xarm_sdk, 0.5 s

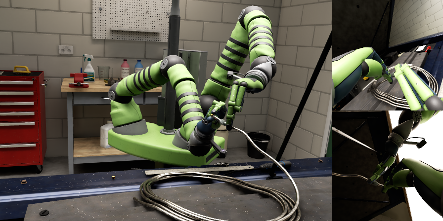R 540 430 176, 94 22 27, -33 32 89, 0, tips 17 32 146, 16 54 144, 6 34 77. L 545 481 167, 54 -8 -84, -84 -9 -54, 0, tips 14 -33 146, 14 -50 144, 7 -36 66. Camera 1301 707 368, -86 -47 -22, -49 87 5
right.set_servo_cartesian([540.2, 430.0, 175.6, 73.3, 22.1, 96.7])
right.set_gripper_position(0)
right.move_thumb(16.6, 32.2, 146.0)
right.move_index(15.6, 53.9, 143.8)
right.move_middle(6.1, 34.2, 76.6)
left.set_servo_cartesian([544.5, 481.3, 166.7, -147.4, -6.4, -88.3])
left.set_gripper_position(0)
left.move_thumb(14.4, -32.8, 146.0)
left.move_index(14.4, -49.5, 143.6)
left.move_middle(6.8, -36.5, 65.7)

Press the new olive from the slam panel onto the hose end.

right.set_servo_cartesian([540.7, 432.1, 174.6, 73.2, 22.0, 96.7])
right.set_gripper_position(96)
right.move_thumb(15.2, 19.1, 147.1)
right.move_index(15.2, 63.5, 143.8)
right.move_middle(6.1, 34.2, 78.5)
left.set_servo_cartesian([544.3, 482.0, 166.4, -147.4, -6.3, -88.2])
left.set_gripper_position(3)
left.move_thumb(17.5, -67.3, 139.9)
left.move_index(20.3, -20.5, 127.6)
left.move_middle(7.2, -36.7, 65.4)
